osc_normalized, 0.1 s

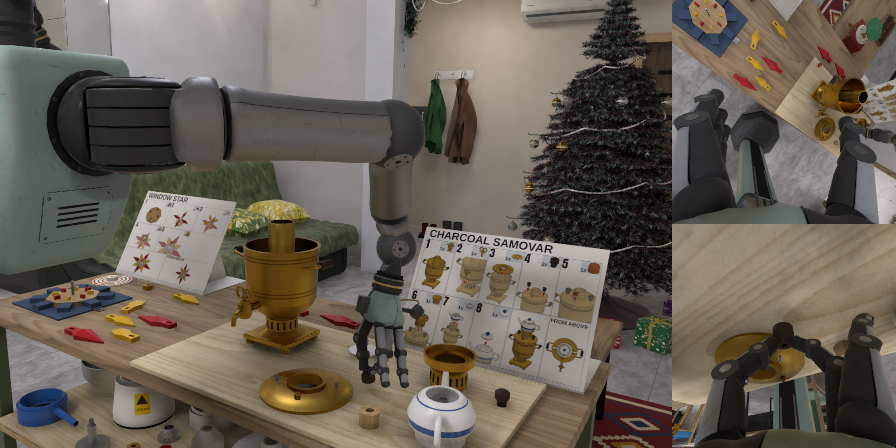R 531 -296 62, -25 9 -97, -42 -91 2, 12, tips 0 -16 145, 23 83 143, 0 14 146, -23 84 143. L 358 346 530, 43 -6 -90, 52 -80 30, 126, tips 0 76 145, 23 -74 147, 0 -74 147, -23 -74 147. Base. Camera -381 -818 536, 82 54 -19, 55 -83 1

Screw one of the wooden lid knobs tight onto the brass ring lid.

[0.005, -0.003, -0.001, -0.053, -0.109, 0.002, 0.99, 0.000, 0.000, 0.000, 0.000, 0.000, 0.000, 0.000, 0.000, 0.000, 0.000, 0.000, 0.000, 0.000, 0.000, 0.000, 0.000, 0.000, 0.000, -1.00, 0.000, 0.000, 0.000, 0.000, 0.000, 0.000, 0.000, 0.000, 0.000, 0.000, 0.000, 0.000, 0.000, 0.000, 0.000]
